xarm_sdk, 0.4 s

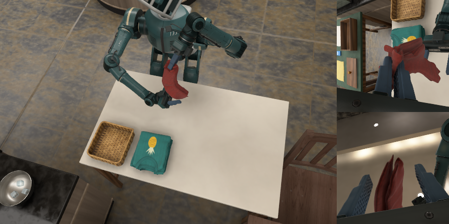R 478 194 285, 1 84 54, -100 1 0, 65. L 472 161 508, 58 -37 -73, -72 20 -67, 5. Base. Camera 1118 411 1407, -42 -20 -88, -28 96 -8
right.set_servo_cartesian([478.0, 194.3, 285.5, -0.5, 57.1, 89.1])
right.set_gripper_position(504)
left.set_servo_cartesian([472.4, 161.2, 508.3, -137.7, -8.5, -113.2])
left.set_gripper_position(41)
base.move(0.0, 0.0, 0.0)

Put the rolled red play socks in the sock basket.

right.set_servo_cartesian([478.0, 198.9, 285.6, -0.8, 56.7, 88.9])
left.set_servo_cartesian([472.4, 161.2, 508.4, -137.6, -8.5, -113.2])
left.set_gripper_position(26)
base.move(0.0, 0.1, 0.0)
